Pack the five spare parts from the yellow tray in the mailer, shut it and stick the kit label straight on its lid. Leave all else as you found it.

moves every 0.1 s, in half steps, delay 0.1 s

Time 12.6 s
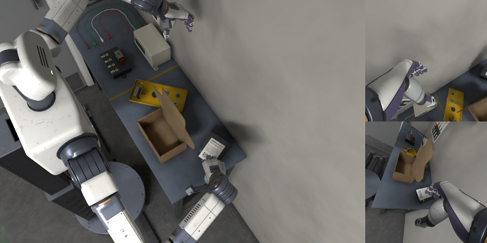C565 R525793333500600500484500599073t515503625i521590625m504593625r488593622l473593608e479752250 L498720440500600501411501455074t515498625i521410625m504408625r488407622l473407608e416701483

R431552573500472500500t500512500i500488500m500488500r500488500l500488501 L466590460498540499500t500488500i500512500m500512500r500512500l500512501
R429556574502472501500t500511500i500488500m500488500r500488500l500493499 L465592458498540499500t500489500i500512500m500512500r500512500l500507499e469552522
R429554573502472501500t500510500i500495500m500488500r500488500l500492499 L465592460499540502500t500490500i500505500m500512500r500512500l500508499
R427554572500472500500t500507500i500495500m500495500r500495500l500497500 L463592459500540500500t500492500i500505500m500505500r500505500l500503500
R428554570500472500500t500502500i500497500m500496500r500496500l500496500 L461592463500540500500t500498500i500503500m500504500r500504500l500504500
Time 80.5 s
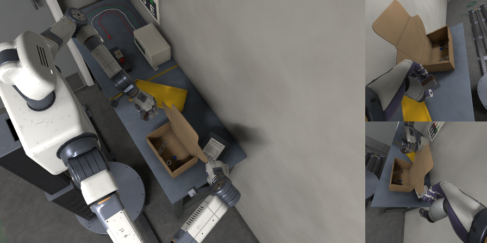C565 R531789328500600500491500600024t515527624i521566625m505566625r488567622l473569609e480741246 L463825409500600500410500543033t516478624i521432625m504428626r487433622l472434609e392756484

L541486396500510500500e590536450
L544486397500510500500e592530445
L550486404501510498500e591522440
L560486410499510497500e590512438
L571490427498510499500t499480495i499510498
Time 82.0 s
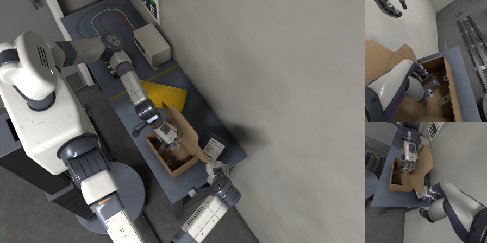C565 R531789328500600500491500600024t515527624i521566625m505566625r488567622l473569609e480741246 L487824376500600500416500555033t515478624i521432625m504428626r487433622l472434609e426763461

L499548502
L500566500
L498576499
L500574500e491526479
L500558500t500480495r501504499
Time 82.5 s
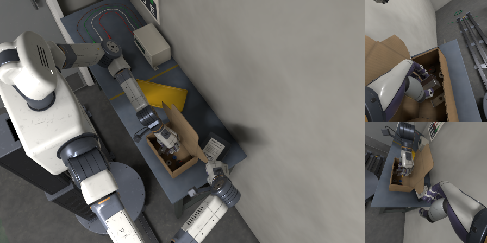C565 R531789328500600500491500600024t515527624i521566625m505566625r488567622l473569609e480741246 L487842376500600500416500555033t515478624i521432625m504428626r487433622l472434609e423770457

L500540500
L498528499
L500520500
L500510500
L500504500
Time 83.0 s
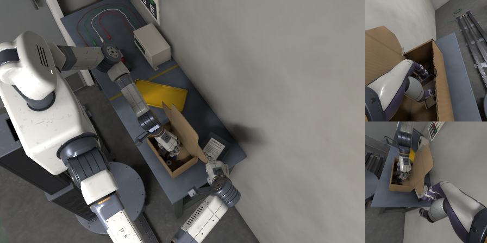C565 R531789328500600500491500600024t515527624i521566625m505566625r488567622l473569609e480741246 L487848376500600500416500555033t515478624i521432625m504428626r488433622l472434609e422773454

hold
hold
Lt500485497i500507498m500507498r500503499
Lt500495499i500503499m500502499r500501500
Lt500501500i500499500m500499500r500499500l500499500
Lt500503500i500497500m500496500r500496500l500496500
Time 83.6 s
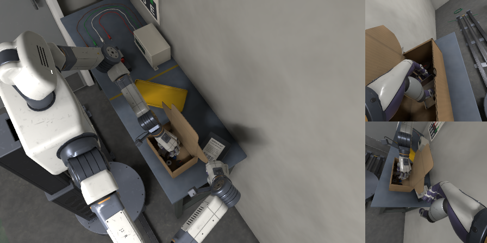C565 R531789328500600500491500600024t515527624i521566625m505566625r488567622l473569609e480741246 L487848376500600500416500555035t515479624i521431625m504428626r488432622l472434609e422773454

Lt500504500i500495500m500494500r500495500l500494500
Lt500505500i500492500m500496500r500491500l500488500
Lt500503500i500494500
Lt500501500i500497500
hold
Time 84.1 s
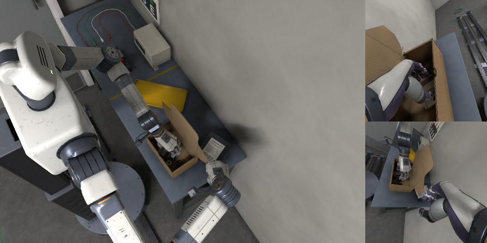C565 R531789328500600500491500600024t515527624i521566625m505566625r488567622l473569609e480741246 L487848376500600500416500555046t515484624i521423625m504423626r488422622l472421609e422773454

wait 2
L500490500
L500478500
L502458501
L500440500
L500426500
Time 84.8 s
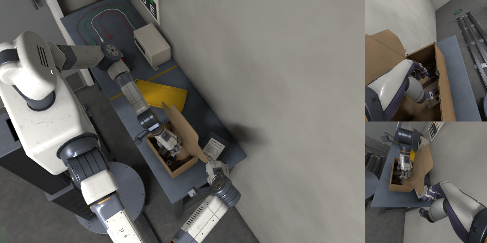C565 R531789328500600500491500600024t515527624i521566625m505566625r488567622l473569609e480741246 L487840376500600500416501555046t515484624i521423625m504423626r488422622l472421609e423770457

L498424499e517462522
L500440500e517468516
L500462500
L500484500m500501499
hold
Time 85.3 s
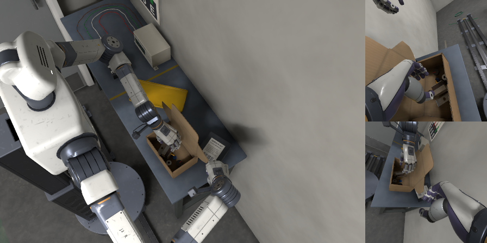C565 R531789328500600500491500600024t515527624i521566625m505566625r488567622l473569609e480741246 L487827376500600500416501555046t515484624i521423625m504423626r488422622l472421609e425764460

L500500500
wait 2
R500496500 L500496500
R500484500e500484500 L500484500e500484500
R500472500e500472500 L500472500e501470498
R500472500e500470500 L500472500e501468498
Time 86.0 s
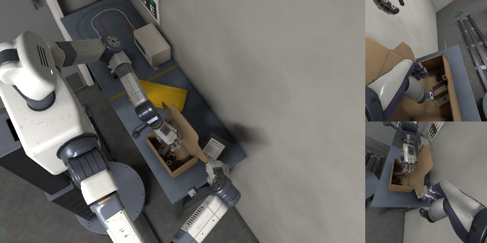C565 R531787328500600500491500600024t515527624i521566625m505566625r488567622l473569609e480738246 L487824376500600500416500555046t515484624i521423625m504424625r488422622l472421609e426761460

R498486499 L500486500e501484498
L500496500
hold
R502500501
hold
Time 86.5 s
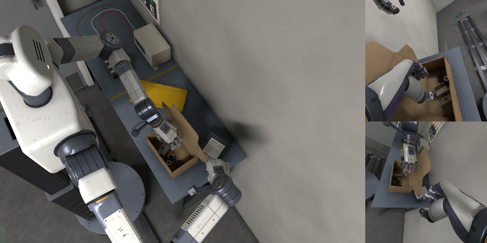C565 R531784328500600500491500600024t515527624i521566625m505566625r488567622l473569609e480736246 L487822376500600500416500555046t515484624i521423625m504424625r488422622l472421609e426759460

hold
B500497500
B500488500
B500476499
B500471499
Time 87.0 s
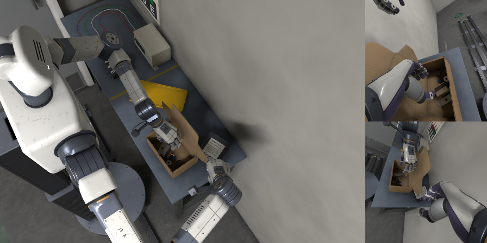C565 R532783327500600500491500600024t515527624i521566625m505566625r488567622l473569609e483736242 L488822374500600499416501555046t515484624i521423625m504424625r488422622l472421609e428759456

B500479499
hold
hold
hold
hold
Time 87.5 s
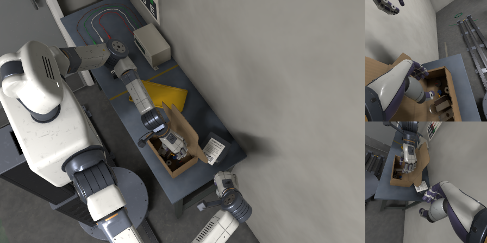C565 R536784319500600500491500600024t515527624i521566625m505566625r488567622l473569609e485736237 L493822367500600500416500555046t515484624i521423625m504424625r488422622l472421609e431759452

hold
hold
hold
hold
L497500507500500500500
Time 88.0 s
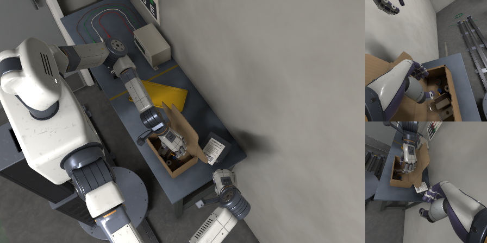C565 R537784319500600500491500600024t515527624i521566625m505566625r488567622l473569609e485736237 L493822366500600500416500555046t515484624i521423625m504424625r488422622l472421609e431759452

L498500504
hold
R500500504501504503500 L497500503500504500500
R495496517503510503500 L488502514500508500500
R486490540504520506500 L474506537500516500500
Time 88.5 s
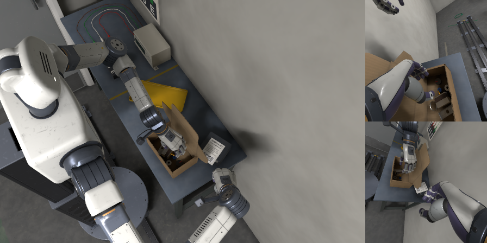C565 R536784320499600501493499600024t515527624i521566625m505566625r488567622l473569609e486736238 L492822368500600500417500556046t515484624i521423625m504424625r488422622l472421609e430758453

R479488558503528508500 L461508553500522500500
R476486570504532510500 L454510566500528500500
R475484572506536511500 L450512570500532500500e469442561
R475484572508538512500 L448512574500534500500
R475486572507536514500 L447512571499534502500
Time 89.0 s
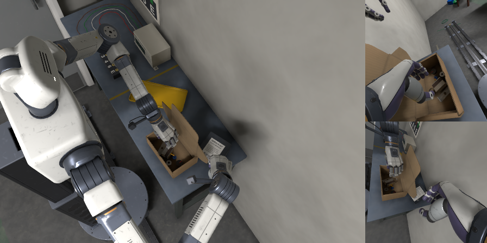C565 R530780336491599506520496598024t515527624i521566625m505566625r488567622l473569609e489739241 L481824383501600500433500574046t515484624i521423625m504424625r488422622l472421609e422746467

R474486574507536514500 L450518566499532502500
R472486575507538514500 L460522557499526502500
R472484575507538514500 L476524538500516500500
R474484574506538513500 L491522516
R475484572506538511500 L497516503
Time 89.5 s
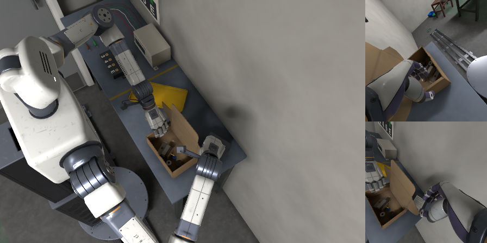C565 R523776356483597516551495586024t515527624i521566625m505566625r488567622l473569609e494752252 L471829396501600500450500587046t515484624i521423625m504424625r488422622l472421609e420736473

R473486571506538511500
R471490570508536512500
R474498565506530511500
R481510546503520508500
R489520526501510503500
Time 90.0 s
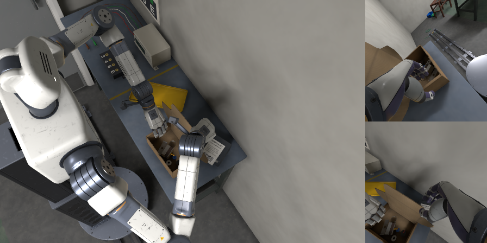C565 R516774374480594527575497566024t515527624i521566625m505566625r488567622l473569609e497765270 L471831397500600500450500587046t515484624i521423625m504424625r488422622l472421609e420737473

R494518509
R497508501
R500500500500500500500
hold
hold
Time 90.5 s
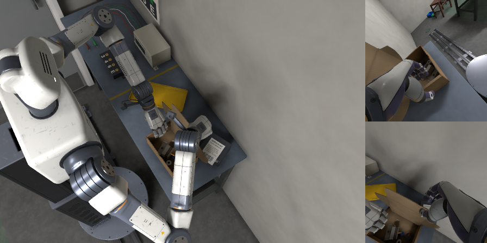C565 R515777376480594528577497564024t515527624i521566625m505566625r488567622l473569609e496767271 L471831396500600500450500587046t515484624i521423625m504424625r488422622l472421609e420737473

R500512500499500502500 L502508496t500489500i500511500m500510500r500511500l500510500
R498524499 L502518494500502500500t500495500i500503500m500501500r500506500l500506500
R496536505 L502530494t500497500i500504500m500503500l500503500
R492540510 L503536499t500496500i500504500m500505500r500504500l500504500
R491538511 L500534500t500496500m500504500
